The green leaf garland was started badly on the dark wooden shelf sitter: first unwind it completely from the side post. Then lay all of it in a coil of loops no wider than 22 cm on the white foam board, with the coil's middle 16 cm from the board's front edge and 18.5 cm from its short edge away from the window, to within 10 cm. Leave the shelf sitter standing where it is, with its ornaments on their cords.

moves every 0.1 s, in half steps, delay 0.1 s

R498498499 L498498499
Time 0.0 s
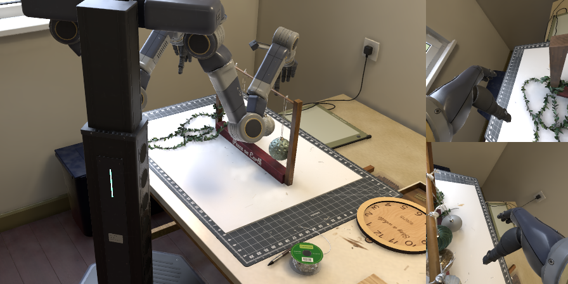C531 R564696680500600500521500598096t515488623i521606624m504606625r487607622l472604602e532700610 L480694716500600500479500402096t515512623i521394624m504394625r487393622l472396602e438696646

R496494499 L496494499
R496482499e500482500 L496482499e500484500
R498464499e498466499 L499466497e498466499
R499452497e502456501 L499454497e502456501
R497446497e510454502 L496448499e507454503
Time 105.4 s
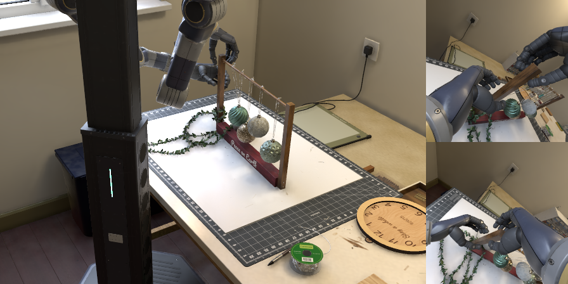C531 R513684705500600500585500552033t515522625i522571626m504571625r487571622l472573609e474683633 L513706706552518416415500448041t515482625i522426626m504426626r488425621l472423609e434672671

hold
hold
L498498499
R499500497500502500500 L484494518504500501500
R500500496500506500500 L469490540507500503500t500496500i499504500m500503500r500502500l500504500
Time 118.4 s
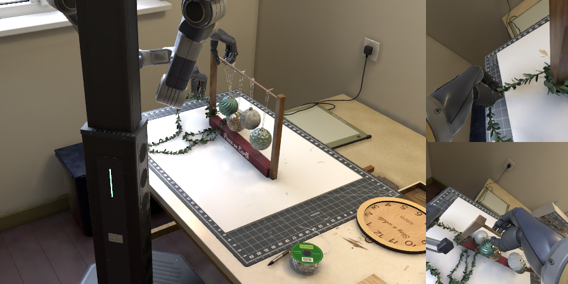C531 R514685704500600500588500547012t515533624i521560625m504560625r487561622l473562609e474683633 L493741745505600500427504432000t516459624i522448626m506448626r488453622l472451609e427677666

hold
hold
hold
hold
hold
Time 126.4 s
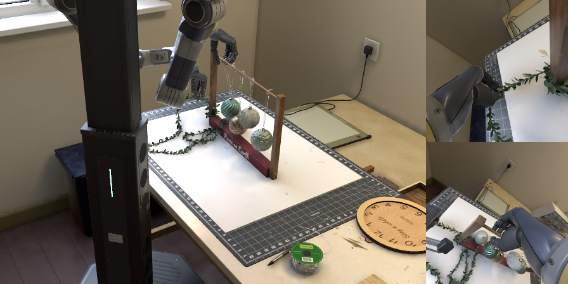C531 R514685704500600500588500547012t515533624i521560625m504560625r487561622l473562609e474683633 L493741745505600500427504432000t516459624i522448626m506448626r488453622l472451609e427677666

hold
hold
hold
hold
hold
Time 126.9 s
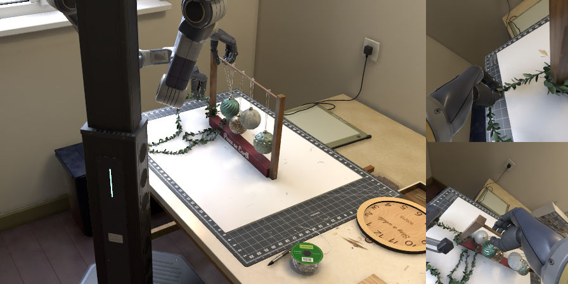C531 R514685704500600500588500547012t515533624i521560625m504560625r487561622l473562609e474683633 L493741745505600500427504432000t516459624i522448626m506448626r488453622l472451609e427677666

hold
hold
hold
hold
hold
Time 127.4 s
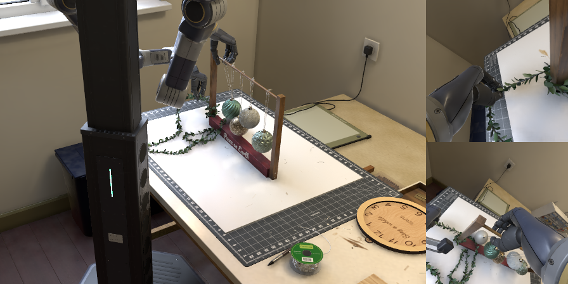C531 R514685704500600500588500547012t515533624i521560625m504560625r487561622l473562609e474683633 L493741745505600500427504432000t516459624i522448626m506448626r488453622l472451609e427677666

hold
hold
hold
hold
hold
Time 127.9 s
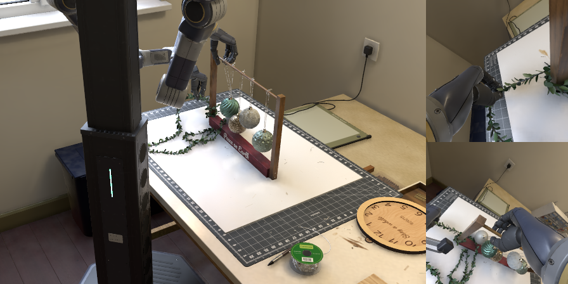C531 R514685704500600500588500547012t515533624i521560625m504560625r487561622l473562609e474683633 L493741745505600500427504432000t516459624i522448626m506448626r488453622l472451609e427677666

hold
hold
hold
hold
hold
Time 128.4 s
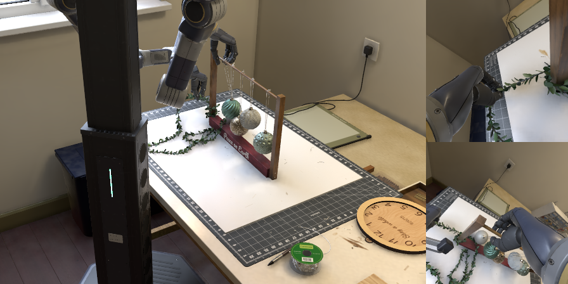C531 R514685704500600500588500547012t515533624i521560625m504560625r487561622l473562609e474683633 L493741745505600500427504432000t516459624i522448626m506448626r488453622l472451609e427677666

hold
hold
hold
hold
hold
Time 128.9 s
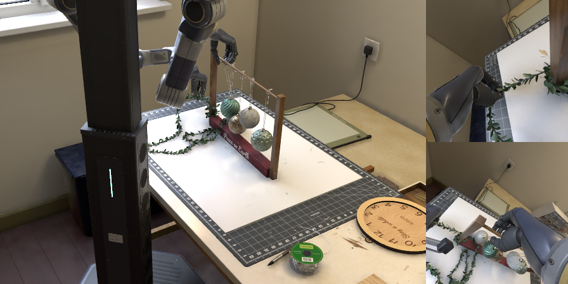C531 R514685704500600500588500547012t515533624i521560625m504560625r487561622l473562609e474683633 L493741745505600500427504432000t516459624i522448626m506448626r488453622l472451609e427677666

hold
hold
hold
hold
hold
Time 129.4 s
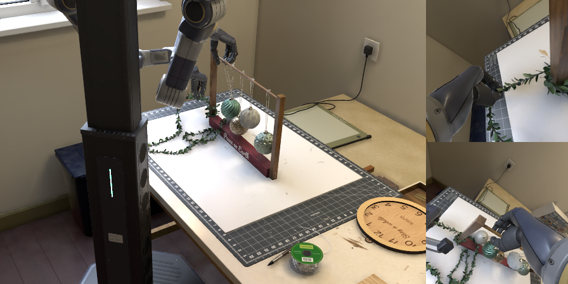C531 R514685704500600500588500547012t515533624i521560625m504560625r487561622l473562609e474683633 L493741745505600500427504432000t516459624i522448626m506448626r488453622l472451609e427677666

hold
hold
hold
hold
hold
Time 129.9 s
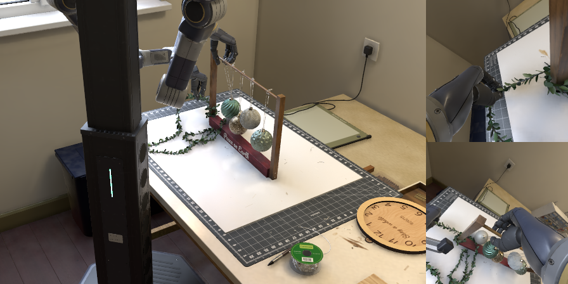C531 R514685704500600500588500547012t515533624i521560625m504560625r487561622l473562609e474683633 L493741745505600500427504432000t516459624i522448626m506448626r488453622l472451609e427677666

hold
hold
hold
hold
hold
